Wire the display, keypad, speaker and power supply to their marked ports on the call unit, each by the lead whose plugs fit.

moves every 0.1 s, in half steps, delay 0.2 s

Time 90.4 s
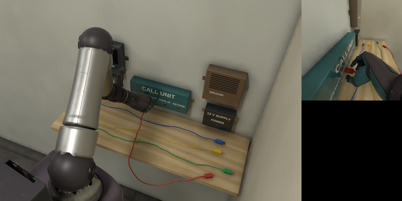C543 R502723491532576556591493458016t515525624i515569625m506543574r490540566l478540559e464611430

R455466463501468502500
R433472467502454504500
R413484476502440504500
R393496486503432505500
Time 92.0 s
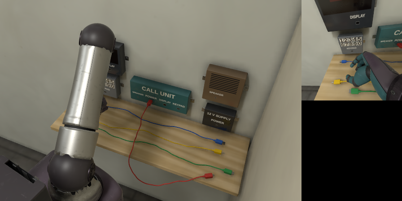C543 R433727488444573539558500582016t515526624i515569625m506543574r490540566l479539560e467606426

R478546509502468504500
R489530506501480502500
hold
hold
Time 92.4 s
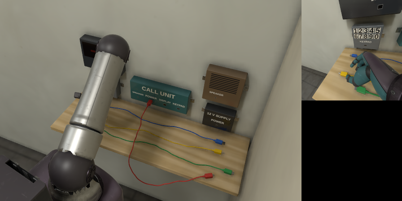C543 R426735489435572525537500593016t515526624i515569625m506543574r490540566l479539560e476618431

hold
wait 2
R495504503
R488510504502498499500
R477520508
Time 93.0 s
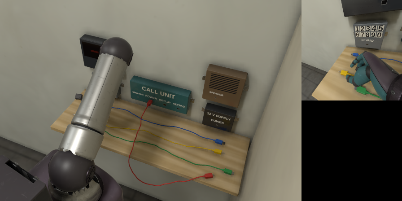C543 R426737489434572522533500595016t515526624i515569625m506543574r490540566l479539560e478620432

R472528510
R472534510500498500500
R477532508t500499500
R486526503t500503500i500497500l500500499
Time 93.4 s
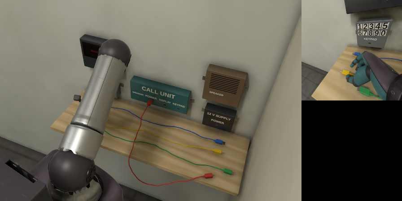C543 R423740491434572522532500595016t515526624i515569625m506543574r490540566l479539560e476624434

R493518499t500501500i500498500l500501500
R497510499t500504499i500496499l500500499
Rt500499500i500501500l500500501
Rt500504499i500496499m500500499l500500499
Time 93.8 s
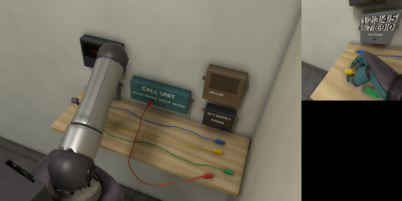C543 R420745492434572522531500595013t515527624i516567625m506543574r490540566l479539559e474628437

Rt500507499i501493499m500500497r500500497l500500497
Rt500512497i501488497l501500497
Ri501490497m500500497r500500497l501501497
Rt500507498i501493498m500500497r500500497l501501498
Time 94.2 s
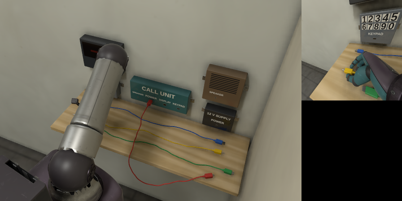C543 R419746492434572522531500595008t516530623i516564624m506543573r490540565l479539558e474629437

Rt499502500i500498500m500500497l500500498
Rt499501500i500499500m500500497r500500497l500500498
Rm500500497l500500498
Rt499502500i500497500r500501498l500501498
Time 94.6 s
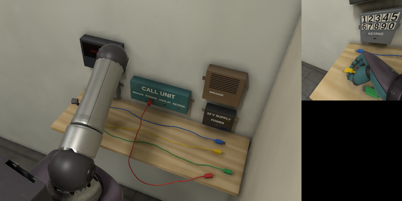C543 R419746492434572522531500595005t516533623i516561624m506543568r490540561l479540555e474629437

Rm500501498
R500496496t499503500i500496499r500502499
R500490496t500505499i501495498m500501499l500501499
R502478495500506500500t500503499i501497499m500501499r499501499
R504460495500514500500t500504499i500496499r499501499
R516448492500526500500e464446483
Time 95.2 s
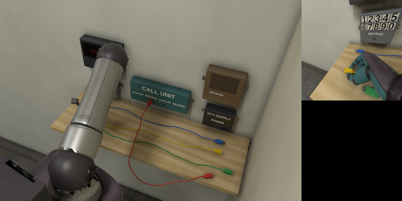C543 R420746492434572522531500595005t516532624i516561624m507544565r490542558l479541552e474629437

R533440489500538500500i500496499m500500501l500500501
R555442484501552502500
R576450480501562502500t501506499i501495499
R594460477500568500500t501507498i501493498m500500499l501500499
